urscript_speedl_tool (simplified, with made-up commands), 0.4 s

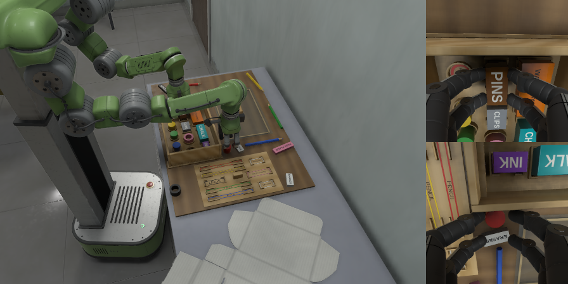R 56 894 809, -2 100 8, -24 -9 97, 28, tips 18 -22 147, 18 22 147, -18 22 147, -18 -22 147. L -133 910 997, 5 100 1, 97 -6 23, 22, tips 19 18 146, 18 -20 146, -18 -19 146, -18 20 146. Base. Camera 964, 0 74 67, 100 0 0

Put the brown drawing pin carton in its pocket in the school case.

right: speedl(in_tool([0.000, -0.007, 0.064, 0.00, 0.00, 0.00]), a=5)
right: rq_move(203)
right: set_thumb([0.000, 0.000, 0.000])
right: set_index([0.000, 0.000, 0.000])
right: set_middle([0.000, 0.000, 0.000])
right: set_ring([0.000, 0.000, 0.000])
left: speedl(in_tool([-0.002, -0.003, 0.034, -0.01, 0.02, 0.02]), a=5)
left: rq_move(239)
left: set_thumb([0.000, 0.000, 0.000])
left: set_index([0.000, 0.000, 0.000])
left: set_middle([0.000, 0.000, 0.000])
left: set_ring([0.000, 0.000, 0.000])
set_base([0.000, 0.000, 0.000])
